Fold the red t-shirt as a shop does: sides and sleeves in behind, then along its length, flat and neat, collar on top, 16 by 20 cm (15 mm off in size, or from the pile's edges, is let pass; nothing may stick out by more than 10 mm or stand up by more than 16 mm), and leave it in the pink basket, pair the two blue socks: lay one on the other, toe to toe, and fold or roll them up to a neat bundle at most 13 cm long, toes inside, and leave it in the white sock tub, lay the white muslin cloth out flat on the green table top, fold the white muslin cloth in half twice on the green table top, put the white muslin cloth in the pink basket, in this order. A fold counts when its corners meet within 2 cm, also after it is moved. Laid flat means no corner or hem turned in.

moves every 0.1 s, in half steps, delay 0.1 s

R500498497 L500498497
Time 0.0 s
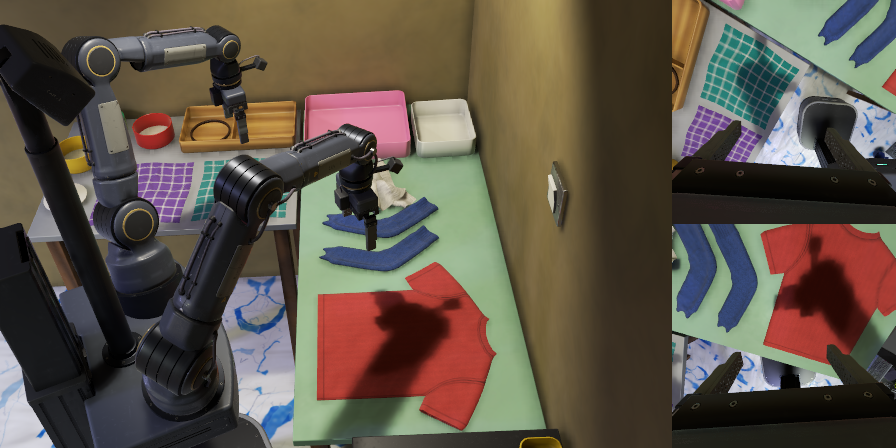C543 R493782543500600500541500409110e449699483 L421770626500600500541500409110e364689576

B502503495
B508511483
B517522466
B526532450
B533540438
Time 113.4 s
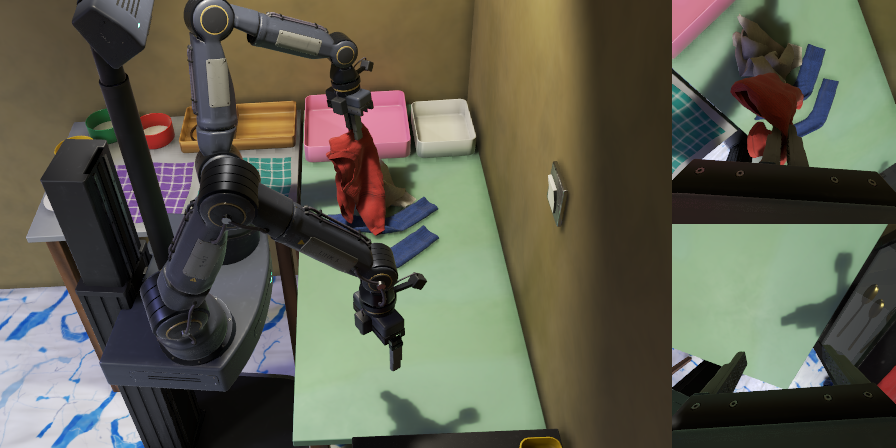C543 R501804480500600499551499414099e443692474 L495780630512599489576484437007e421688613

L514498599502474500500
L516498600502474500500
L516498600502474500500
L516498600502474498500
L516498596502474498500
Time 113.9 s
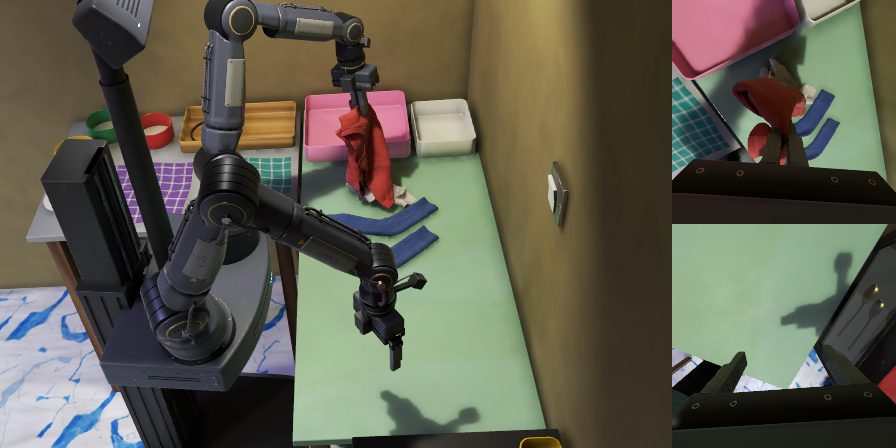C543 R501804480500600499551499414099e443692474 L499780656514599493588485455007e432691618

L516496596502474500500
L518498596502474500500
L518500594500476498500
L518504594500478498500
L518508594500478498500
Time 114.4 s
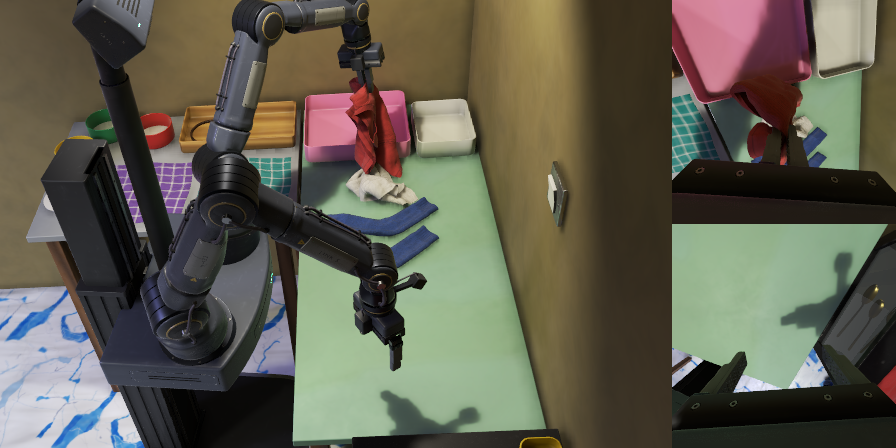C543 R501804480500600499551499414099e443692474 L504780681515599496596484476007e446701627

L519514592500480498500
L521518592500480498500
L523520590500480498500
L523522588502480498500
L522520580502482498500
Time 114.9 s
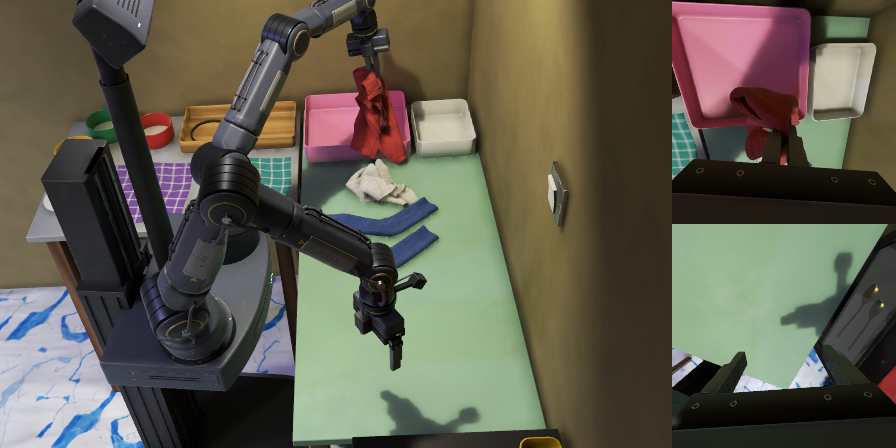C543 R501804480500600499551499414099e443692474 L510786705516599499598484494007e457721641

L517514564502484498500
L512510545500488498500
L506502525
hold
hold
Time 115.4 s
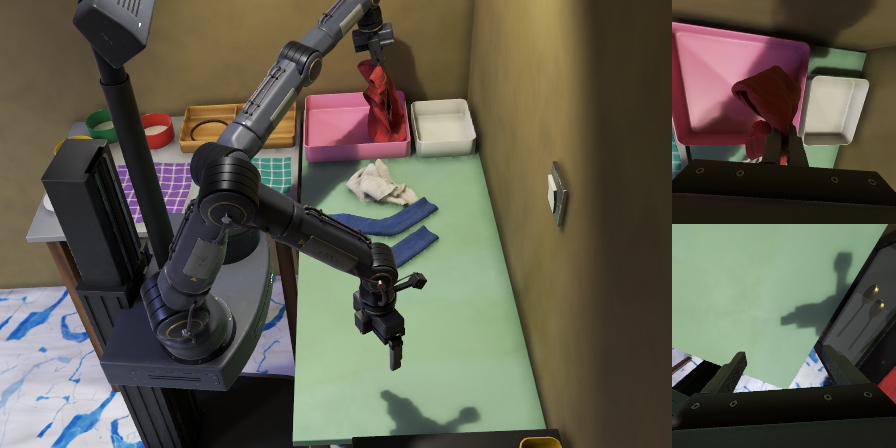C543 R501804480500600499551499414099e443692474 L513789716517599500599483502007e461742651

hold
hold
hold
L496498496
hold
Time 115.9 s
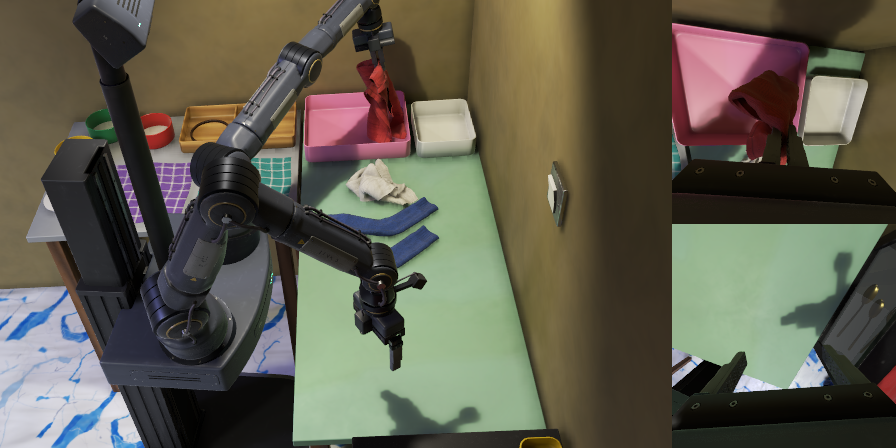C543 R501804480500600499551499414099e443692474 L513789716517599500599483502007e461741650

L496496496
hold
hold
hold
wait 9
L498506500
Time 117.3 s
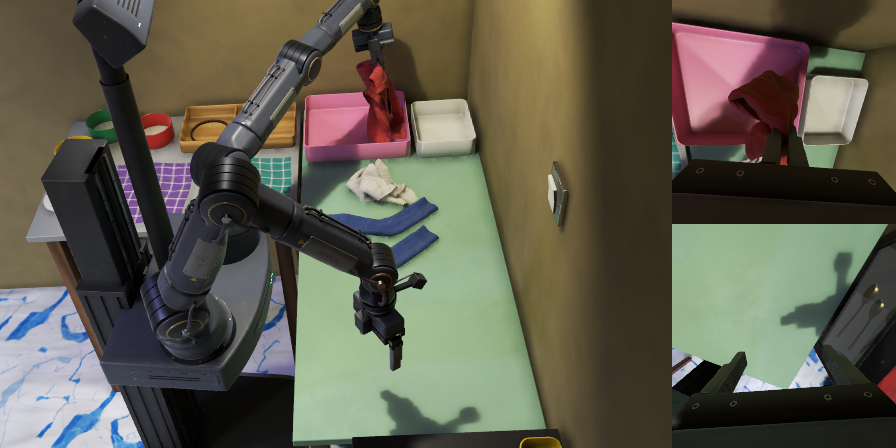C543 R501804480500600499551499414099e443692474 L513788715517599500599483502007e461740650

L500516502500498498500
L500530506
L497536508500498496500
L491542507500500494500
L486542503501500492500
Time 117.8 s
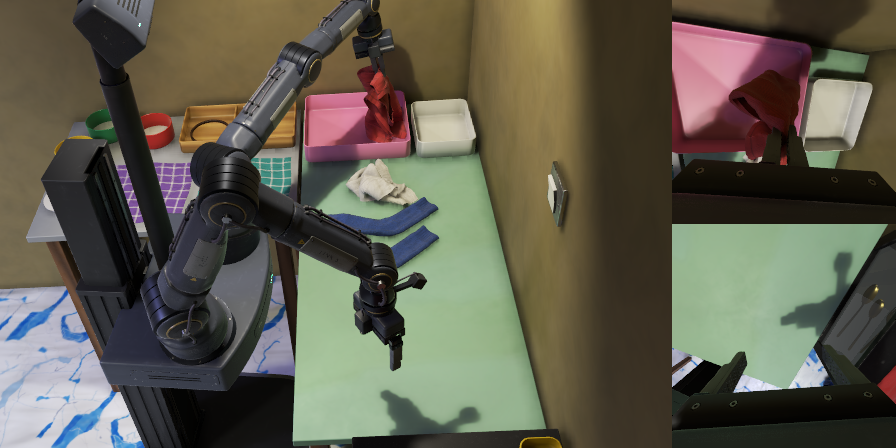C543 R501804480500600499551499414099e443692474 L513797717519598500598481502007e460740650

L478542500501500490500
L472540498501500490500
L466536497501500490500
L462534495501500488500
L460528497501498488500
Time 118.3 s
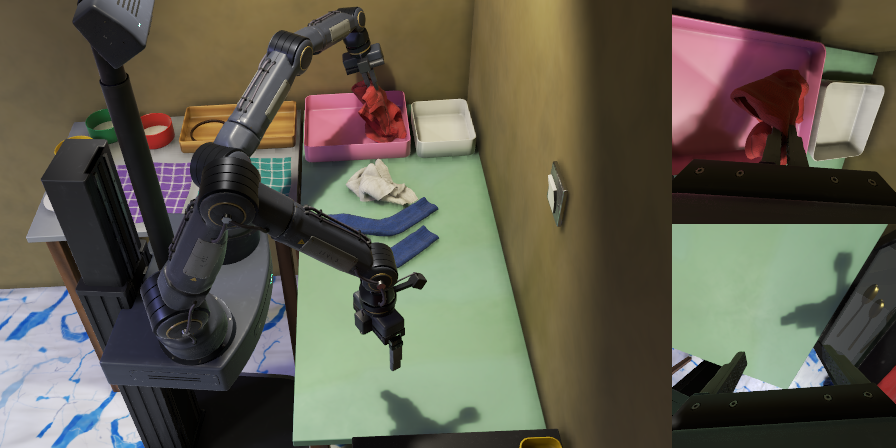C543 R501804480500600499551499414099e443692474 L506807717528596501596472502007e454731650

L462524497501500490500
L468518497501500492500
L474512498500500494500
L484504499
hold
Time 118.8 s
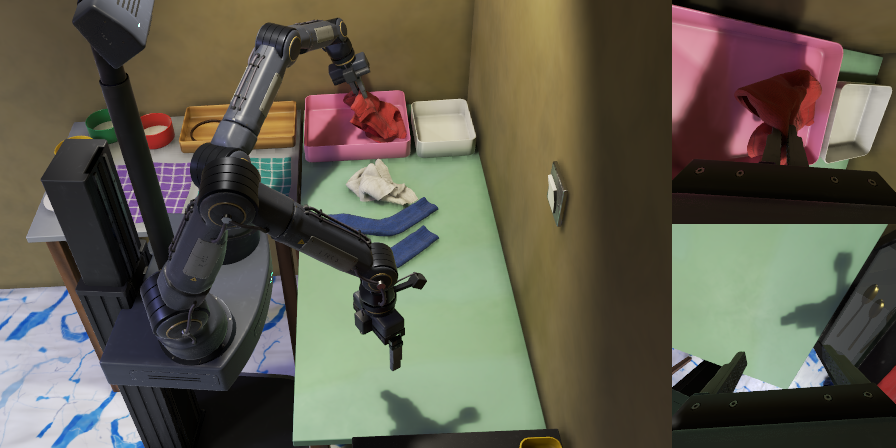C543 R501804480500600499551499414099e443692474 L499812717534594501594466502007e449727650

L498496498
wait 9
L496498498
L492502497500500498500
L488508497500500496500
L482514497498500496500
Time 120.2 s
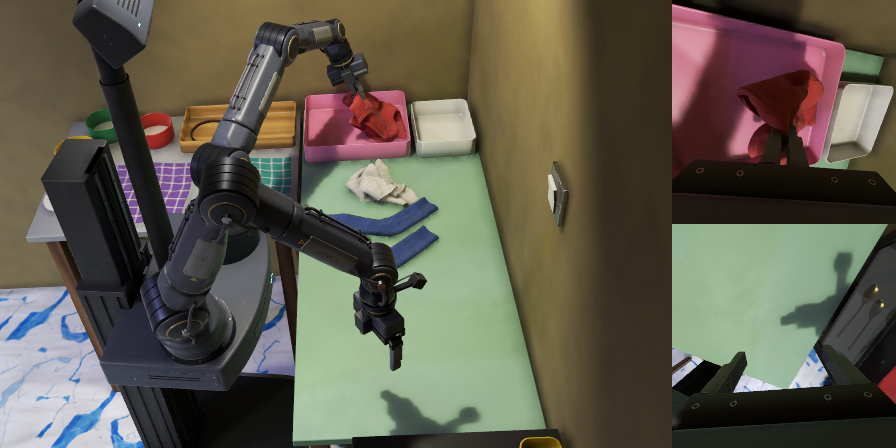C543 R501804480500600499551499414099e443692474 L498813717535594501594465502007e448727651

L478518496498500494500
L474524494500500494500
L474526494500500494500
L476528494500500494500
L478530494500500494500
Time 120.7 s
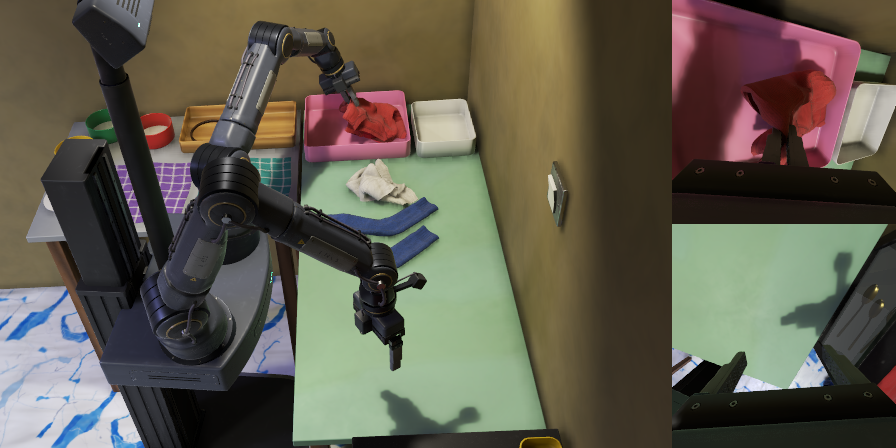C543 R501804480500600499551499414099e443692474 L493820716539592501592461502007e444727652

L479532492500500494500
L480532494500500494500
L482532495498500494500
L484532495498500494500
L488532495500500494500
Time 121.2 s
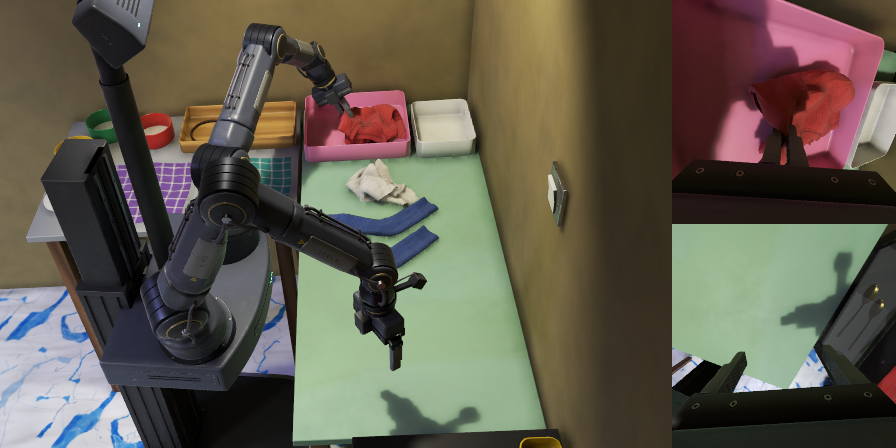C543 R501804480500600499551499414099e443692474 L488829715544590500590456502007e440730655

L492534497
L498532498500500496500
L498530498
L498524498500500496500
L500516498
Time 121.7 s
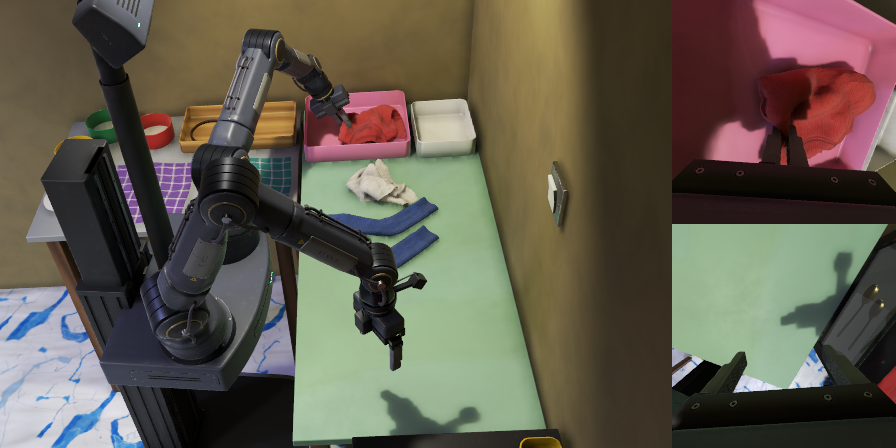C543 R501804480500600499551499414099e443692474 L488837715547588501588453502007e439735658

L498508498
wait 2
L498498498
L500496498
L504482498500500504500
L508462501500500506500
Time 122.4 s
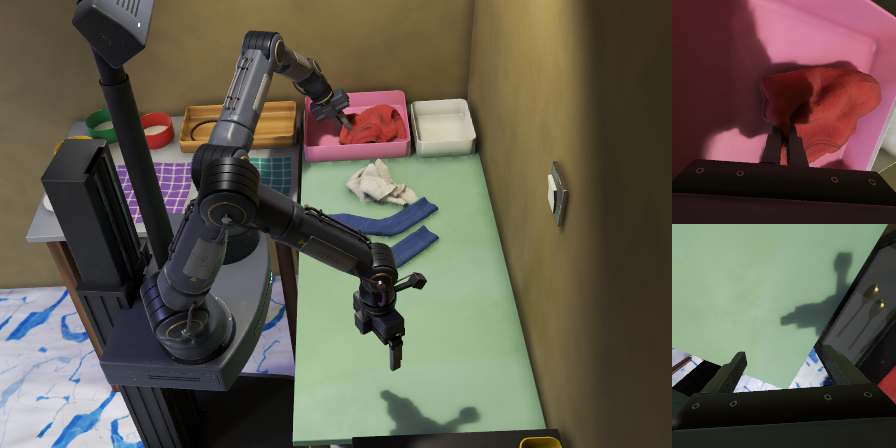C543 R501804480500600499551499414099e443692474 L488838715547588501588453502007e439735658

R498500498 L514440501501500510500
L516426501501500514500
L522412498501498516500
L522406496499498516500
L523400494499500514500
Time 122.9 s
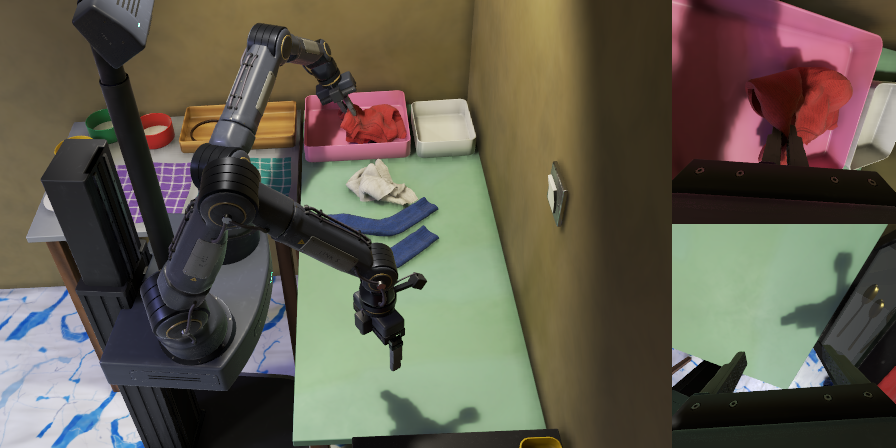C543 R501804480500600499551499414099e443692474 L492821715537593501593463502007e446725651

L523394492499500514500
L523390488501500512500
L523390484501500512500
L522402480499500512500
L520424476499500512500
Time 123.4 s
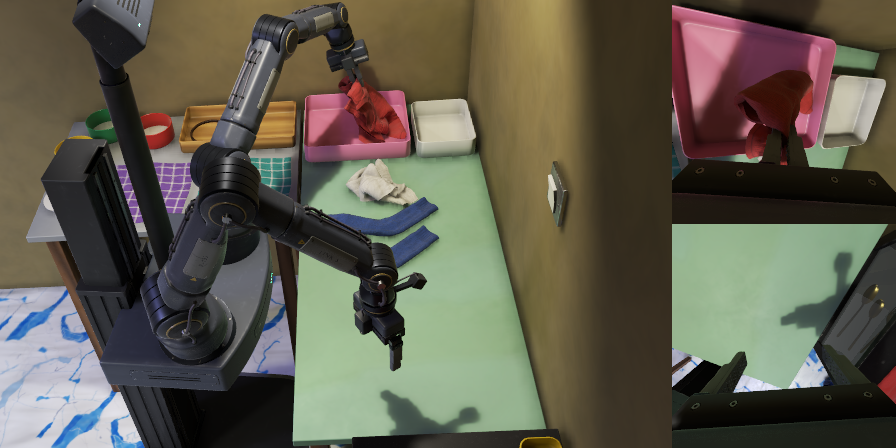C543 R501804480500600499551499414099e443692474 L499794712526597501597474502007e450717643

L519448469499500508500
L515468459500500504500
L514478447500500502500
L515482435
L518484423500500502500
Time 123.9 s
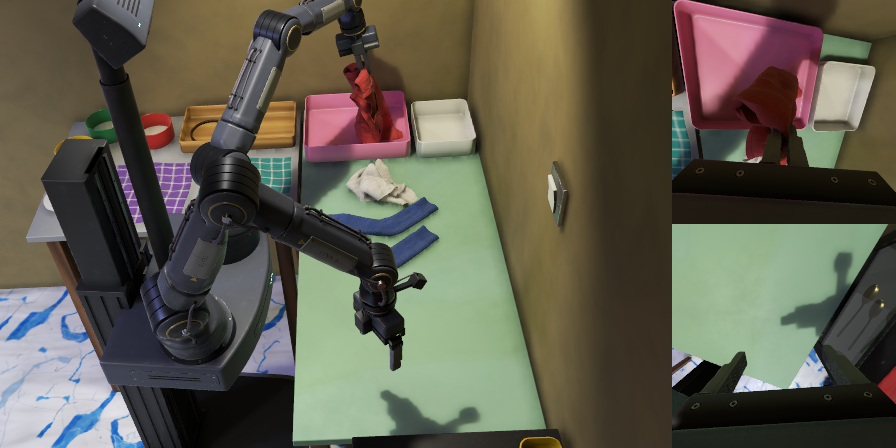C543 R501804480500600499551499414099e443692474 L504784702520598501598480503007e450710635

L519486413
L520486407
L522486399
L523486396500500502500
L525488390
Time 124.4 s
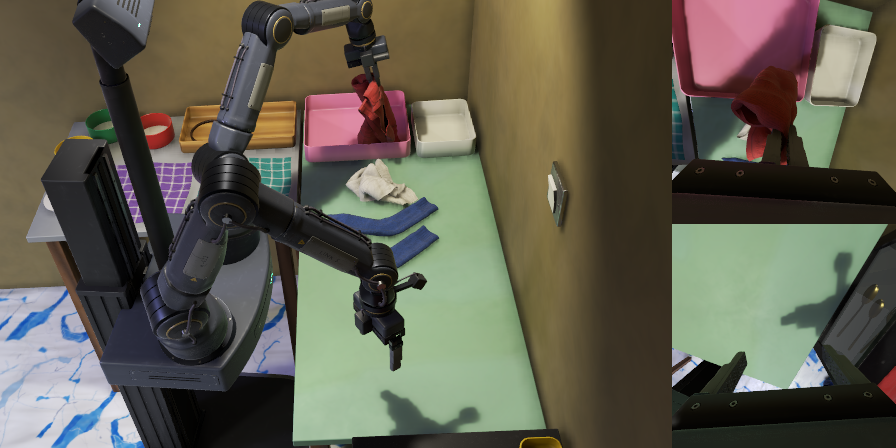C543 R501804480500600499551499414099e443692474 L510781679520598501598480503007e446699623

L527490388
L527492390498500502500
L527492390
L527494390
L529496392
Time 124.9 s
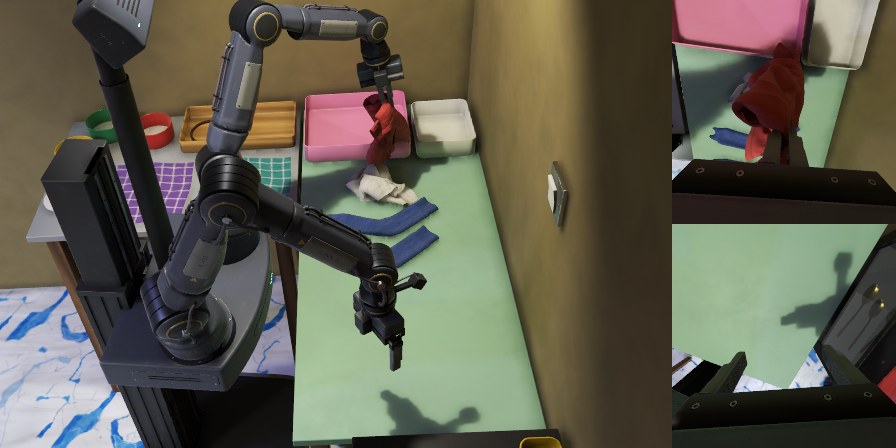C543 R501804480500600499551499414099e443692474 L517779651518598501598482503007e442693615

L530496398500500502500
L532496406
L534498408500502500500
L531500410
L534502408500500498500
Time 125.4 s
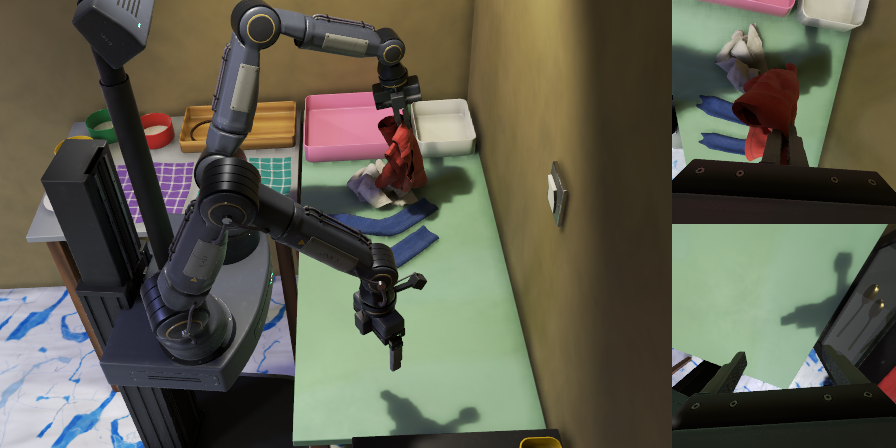C543 R501804480500600499551499414099e443692474 L526779626517598501598483502007e445692610

L533502410
L533502412498500496500
L533504412e530506480
L533506410e534510477
L535506413500500498500e537510471
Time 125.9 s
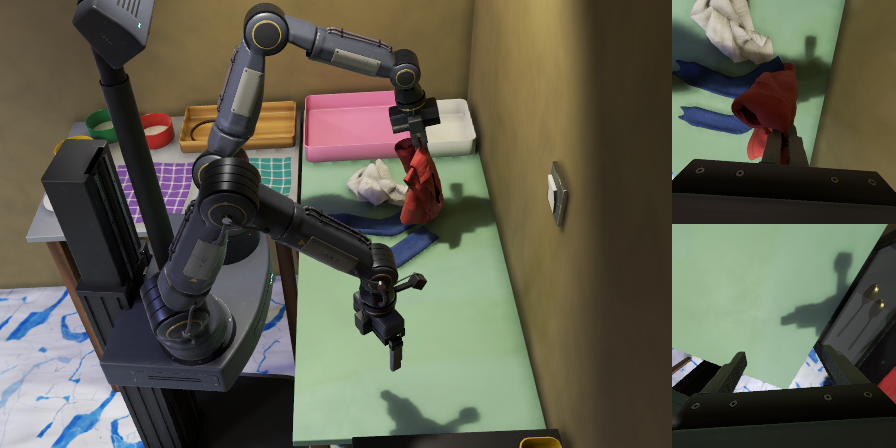C543 R501804480500600499551499414099e443692474 L535780603519598500598481502007e452693604

L533508410500500496500
L533508410
L533512410
L535512413500500498500
L535512415500500496500
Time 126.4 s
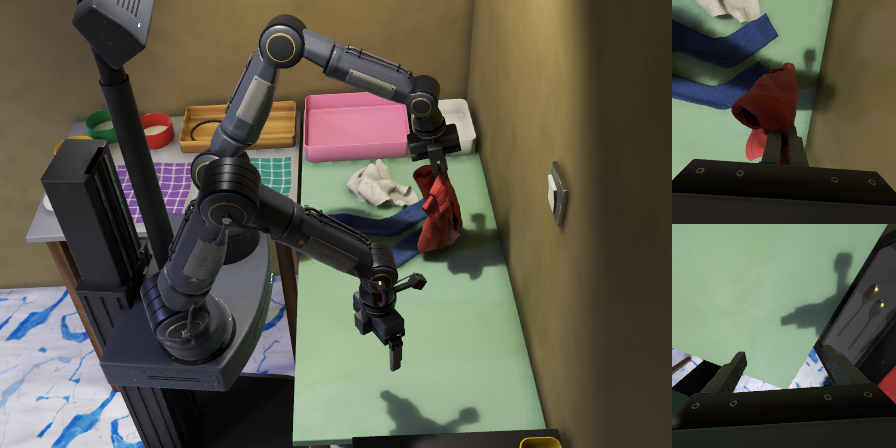C543 R501804480500600499551499414099e443692474 L545783580521598501598479502007e462697593

L535512415
L535514415
L535516419498500498500
L532516424498500496500
L525512440
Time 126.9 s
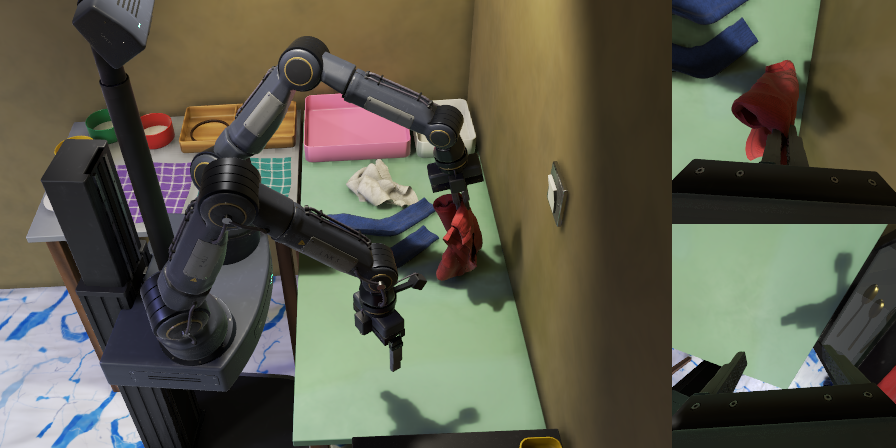C543 R501804480500600499551499414099e443692474 L554787558523597500597477502007e472704581

L518508457500500498500
L508502479
L501500492
hold
hold
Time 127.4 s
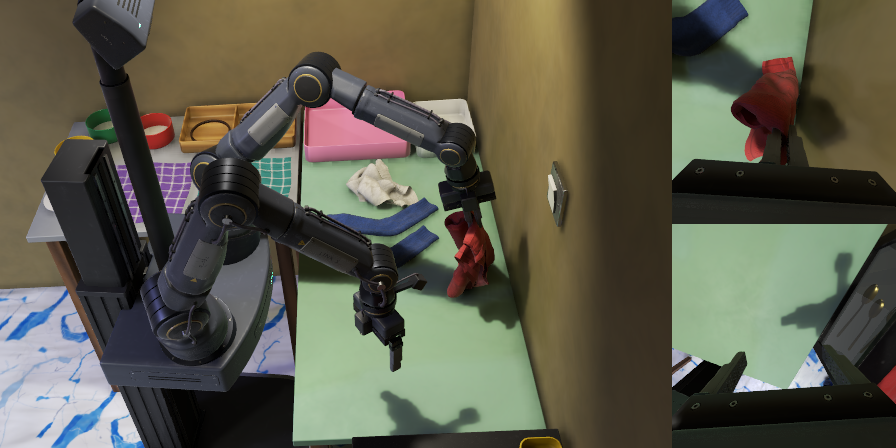C543 R501804480500600499551499414099e443692474 L558789550524597500597476502007e474706577

hold
hold
L500498504
hold
hold
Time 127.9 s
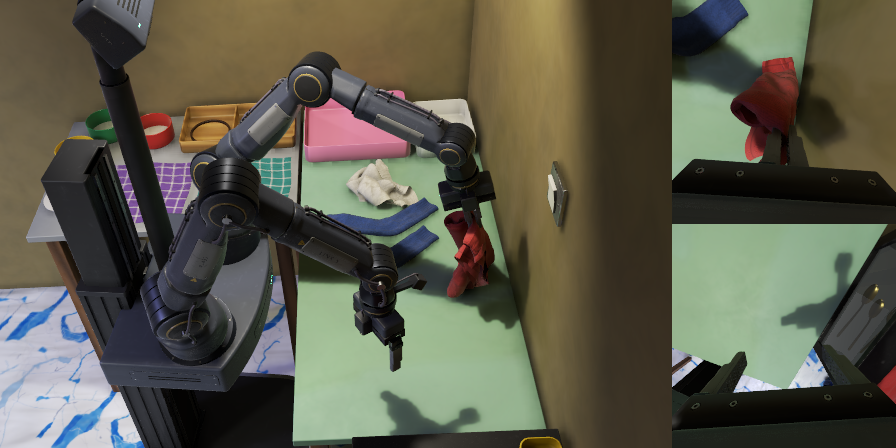C543 R501804480500600499551499414099e443692474 L558789551524597500597476502007e474706577

hold
hold
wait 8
R493484485 L489488491502506500500
R491470467500502500500 L478478480502514502500
R484452447500504500500 L463466467502522504500
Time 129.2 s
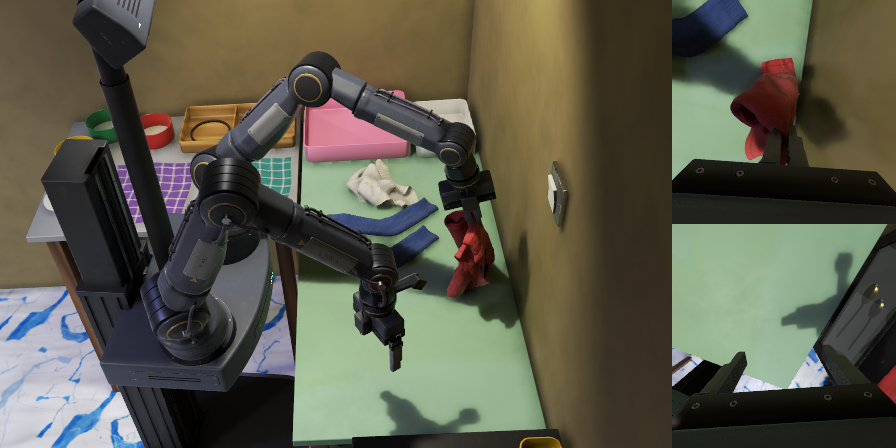C543 R501802478500600499551499414099e441691472 L557788550524597500597476499007e473705577

R483442434500506500500 L455458460502530504500
R480438428502506500500 L450456452502534504500
R478440426502506500500 L446460449502536506500
R478448430500506500500 L444470445503536506500
R479456436500508500500 L446478447503538506500
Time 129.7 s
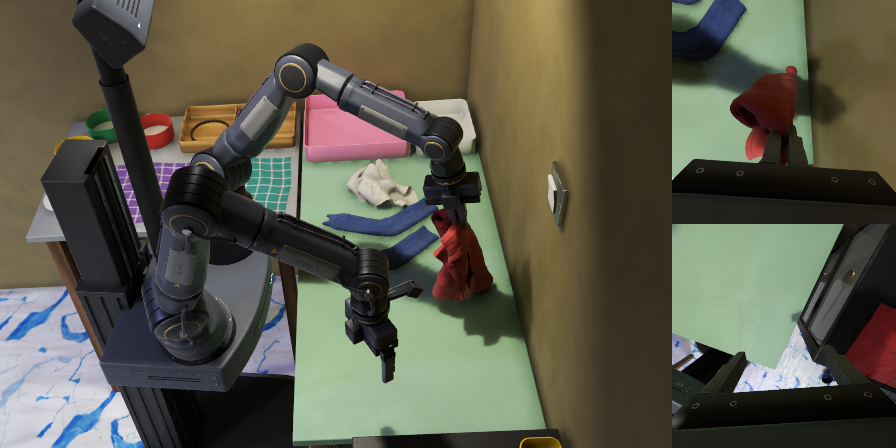C543 R496787460500600500547500412099e428688463 L545778538519598496594481472007e467700577

R479466444 L446488445502538506500
R480470448500504500500 L446496445502538504500
R480476452498504500500 L446500445502538502500e496498498
R482478454498504500500 L448498446500538502500e498500496
R483478458500504500500 L450498448500536504500
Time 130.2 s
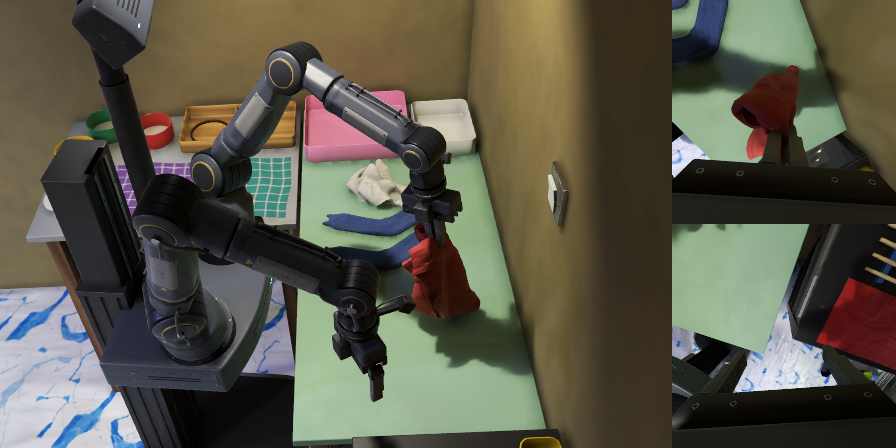C543 R491780446500600500543500410099e421688459 L532776523514599493580485442007e464698576

R481478460500504502500 L448498446502538504500
R481482460500504500500 L446500443502538504500
R481484462498504500500 L448500446502538502500
R481486464500504500500 L446498443502538504500
R481488466500504500500 L448498446502536504500
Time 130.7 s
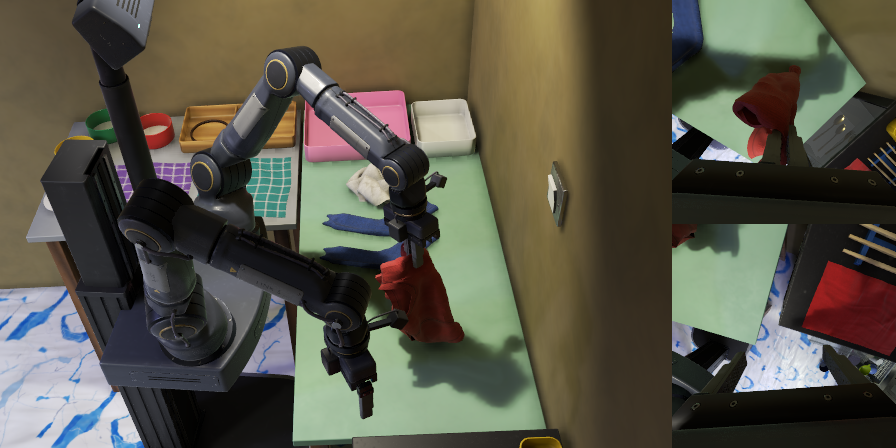C543 R487775435500600500539500408099e417688457 L519776509508599491556488418007e464699571

R481490464500504500500 L447498441500538504500
R481492464498504500483 L445500441500538502500
R479496466500506500500 L442504443500538500500
R477498466500508500460 L442508443498538500500
R477498466500510500460 L442520443496536500500
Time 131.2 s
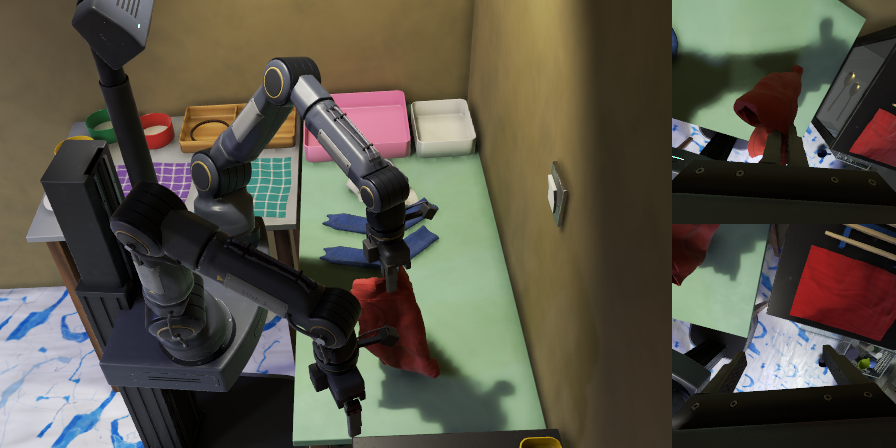C543 R482774426500600501535501406099e415688456 L505777493502599490526489404007e463700564

R479498468498510500460 L448530450496532500500
R480498476498508500460 L455532458496526498500
R485496483500506500471 L466524469496518498500
R491496493 L481510484498510500500
R496498500 L492502495
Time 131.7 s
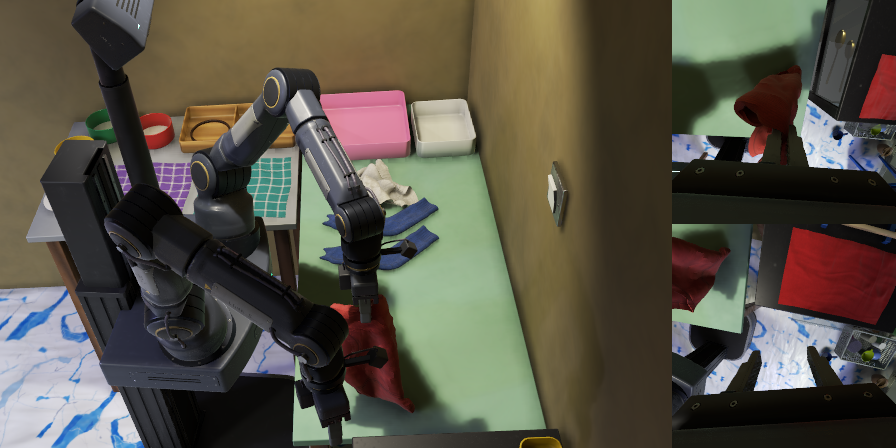C543 R478773418500600500529500404059e414688455 L494784482501599487503487401007e464702558

L498498502
hold
hold
hold
hold
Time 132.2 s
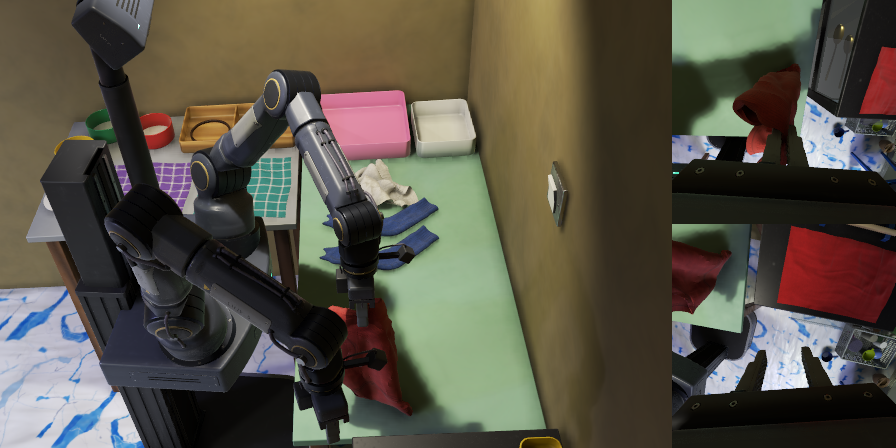C543 R478774418500600500529500404045e414688455 L494784481500599487502487401007e464702558

hold
R500498504
hold
hold
R498496504
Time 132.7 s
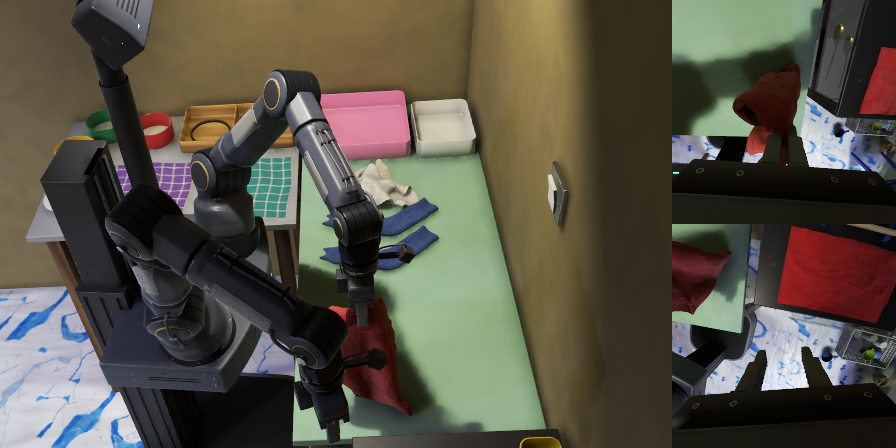C543 R478774419500600500529500404045e414688455 L494784481500599487502487401007e464702558

hold
hold
L497506510496500500500
L499516518494500500500
L498526526492500499500
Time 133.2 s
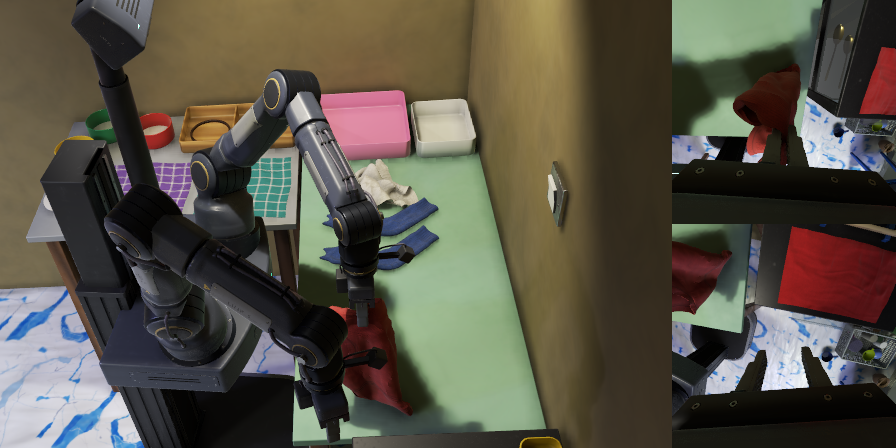C543 R478773419500600500529500404045e414688455 L493785482500599485502485401007e464702560

L497532532490500499500
L499536538490500499500e513498541
L499538542488500499500
L498536544488500499500
R498498502 L496534546488502499500
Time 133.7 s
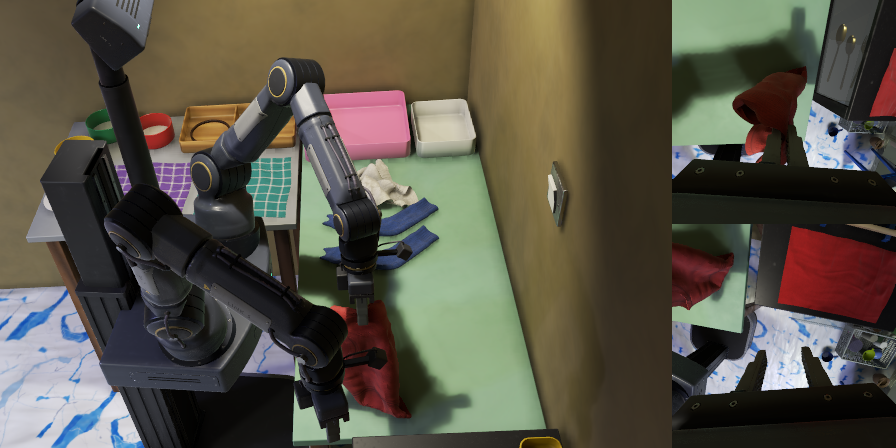C543 R478773419500600500529500404045e414688455 L494794491501597476502476403007e466701570

L498534548490502501500
L498532548490500501500
L498532550488500499500
L498530550488500499500
L498532550490500499500
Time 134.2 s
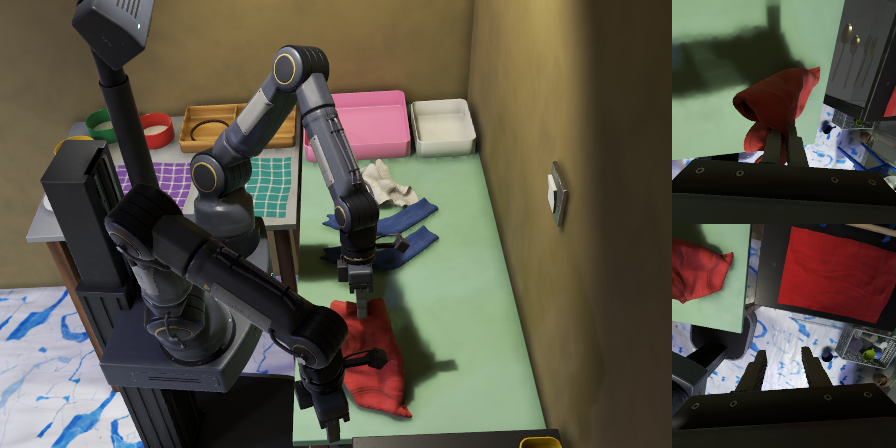C543 R478773419500600500529500404045e414688455 L493803503501594467501467406007e468701581

L498532550490500499500
L496532550490500499500
L496532548490500501500
L498534548490500501500
L498534548490500499500
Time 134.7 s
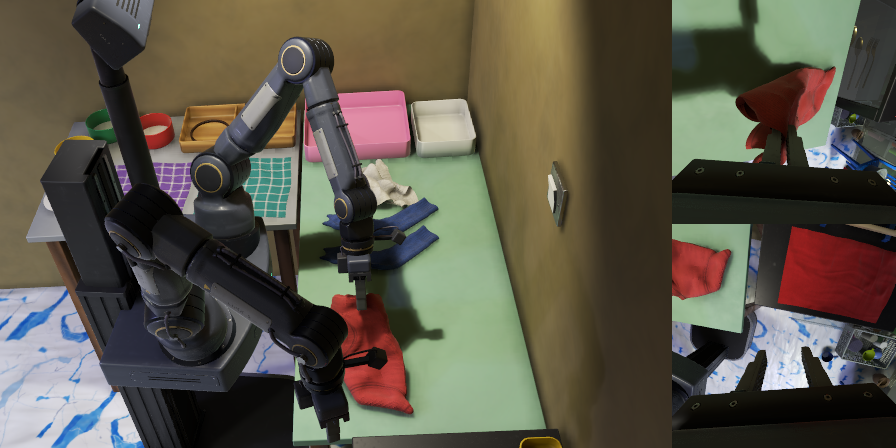C543 R478773419500600500529500404045e414688455 L493812515501591458502458409007e471704592

L496534546490500499500
L496536546490500499500
L498538546490500499500
L498538544490500499500
L496538544492500499500
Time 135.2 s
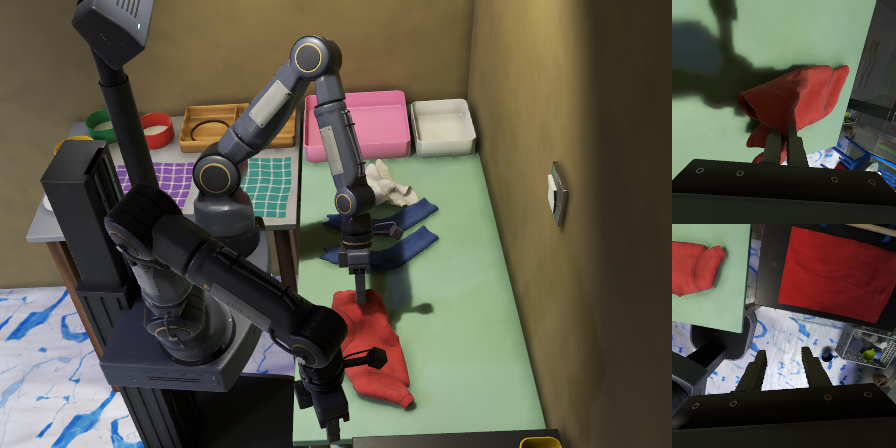C543 R478773419500600500529500404045e414688455 L493821527501587450502450413007e476712605

L498538544492500499500
L499540542492500501500
L499542538492500501500
L498544530
L498542520496500498500
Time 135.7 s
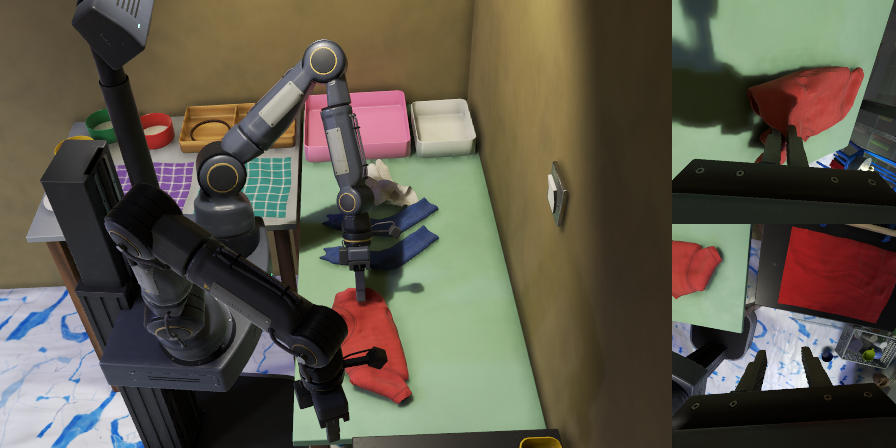C543 R478773419500600500529500404045e414688455 L493832537501583444502444417007e480724618

L499536512
L498528506500500500500
L498516504
hold
hold
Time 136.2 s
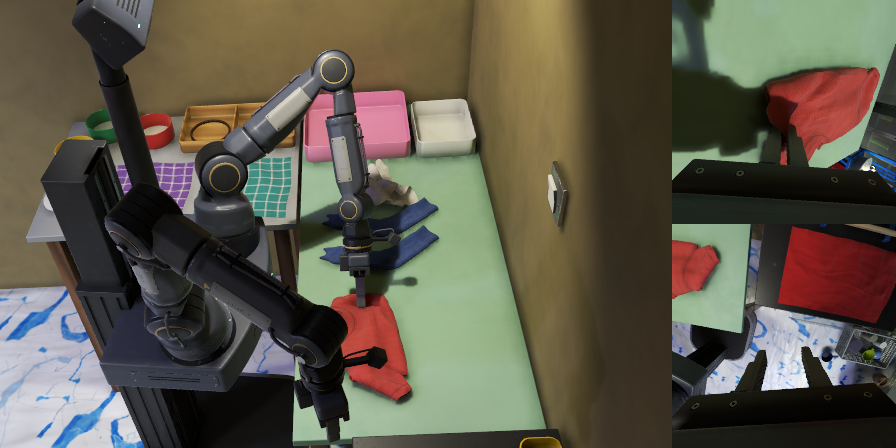C543 R478773419500600500529500404045e414688455 L493839539501583444502444417007e482729619

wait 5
L498500500500500500510
hold
L498500500500500500506
hold
L500498502500500500503
L500498502
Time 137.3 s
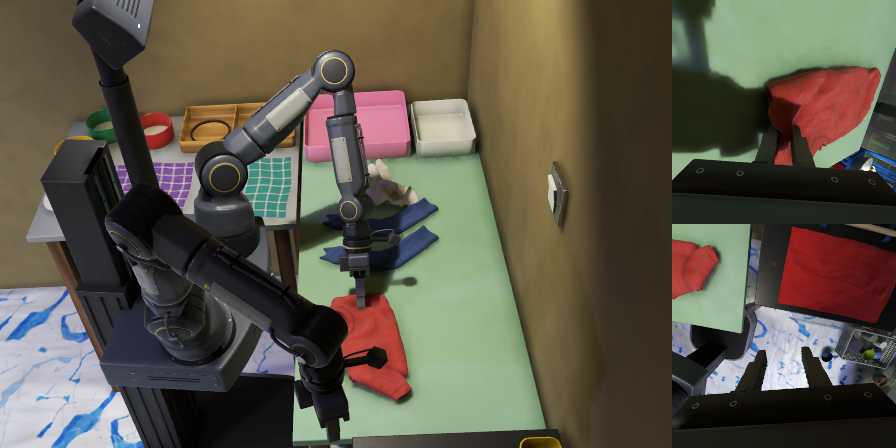C543 R478773419500600500529500404045e414688455 L493840539501583444502444417017e482729619

L500500502500500500509
L498500500
hold
hold
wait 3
R501502518500494500500 L499494514502500498500
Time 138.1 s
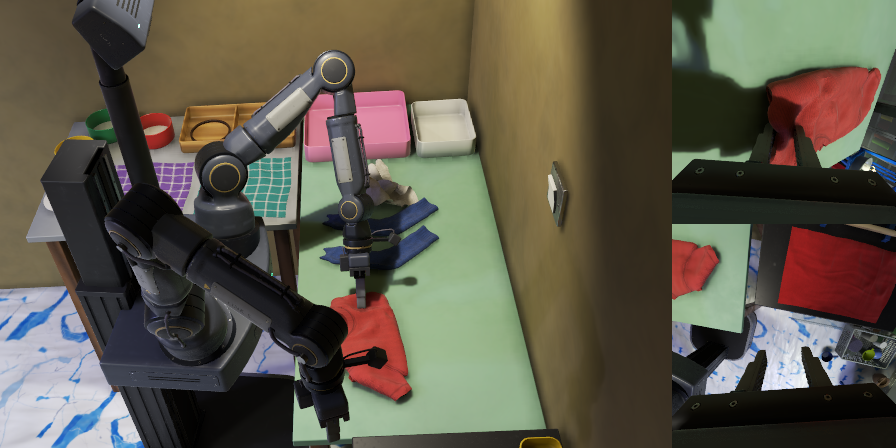C543 R478773419500600500529500404045e414688455 L493840539501583444502444417026e482729619

R505506541498486500500 L498488528506500498500
R507512563498476500500 L497482540510500499500
R510516575500470500500 L497478542512502499504
R511524585500466500500 L495472536512512495500
R511528591500464500500 L492466525513524489507
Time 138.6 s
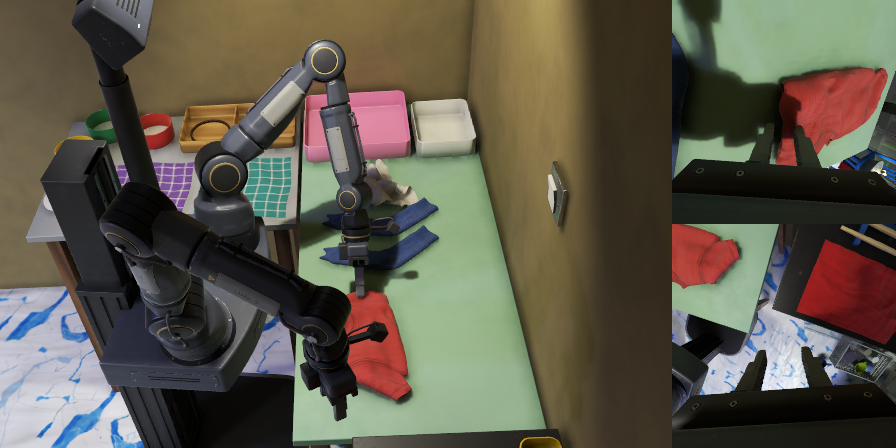C543 R480777435500600500548500413045e412687456 L492835548501587451498451413029e476721620

R508534593500464500500 L488462519513530487500
R508538593502462500500 L489458515513530487503e468460497
R509540589502462500500 L491460513513530487500e468464497
R509540587500462500500e532498521 L493462513513530487503e470466494
R506538577500462498500e532500523 L495468510513530487500e475470488
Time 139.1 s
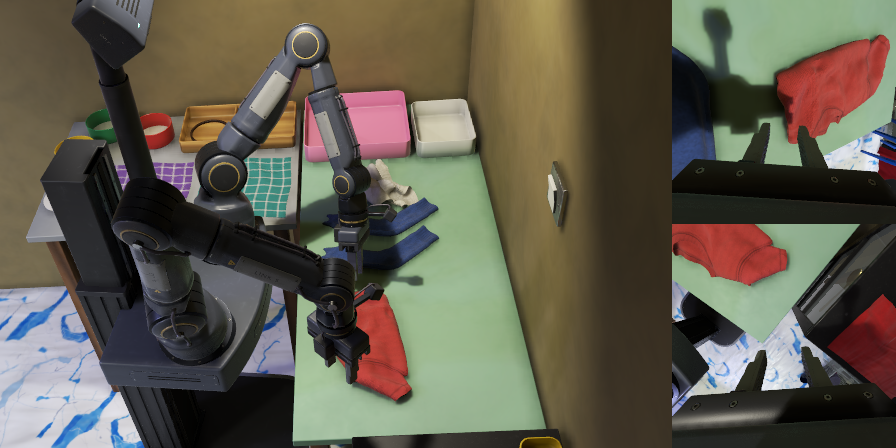C543 R483787458499600499574500433045e417687459 L490825552500592462469463412039e468710619

R504538571500462498500 L496472506513530487500e479474486
R503536558502468498500 L496482502513530487500e489484487
R504532550502472498500 L496488500511532489500e497490490
R502530544502476498500 L496492500511534489500e501494490
R502530544500480496500 L494492498509536489503e503496490
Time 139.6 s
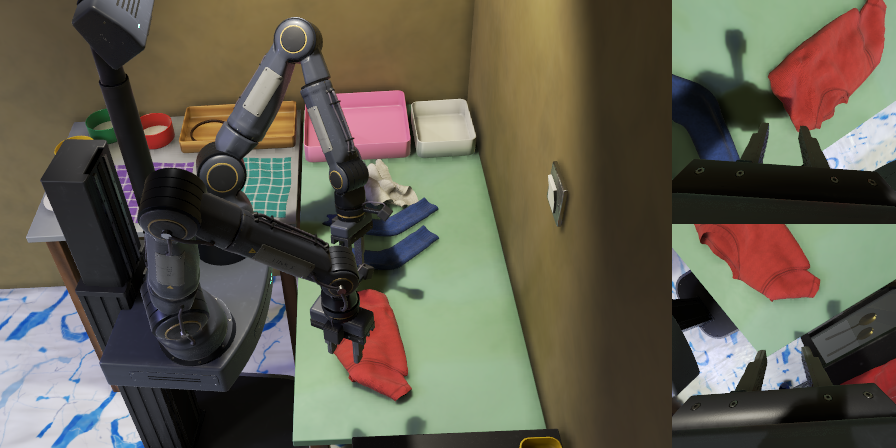C543 R485797473501600500590499457045e425687464 L489821553501596472442477422039e465706616

R501530542500482496500 L492494497509536489500
R501528542502482496500 L492494497509536491500
R501528538502482496500 L492496495509536491500
R503528538502482496500 L490496495509536491500
R501528534500482496500 L488496495509534491500
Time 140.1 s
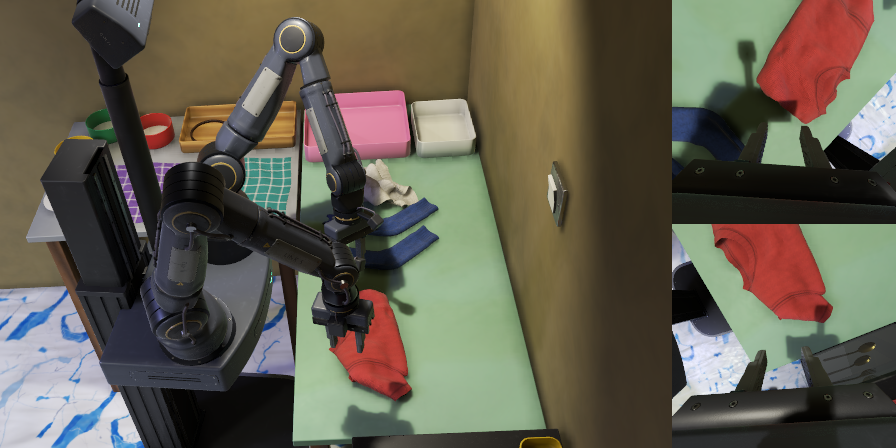C543 R485804483504600501596497472045e432688468 L488819552501598479418489443042e465705613

R501528532500482496500 L489496493509536489500
R500526528502482496500 L487496493509536489500
R500524524502482496500 L487496493509536491500
R500524520502482496500 L487496491509534491500
R501522518500482496497 L487498491509534491500
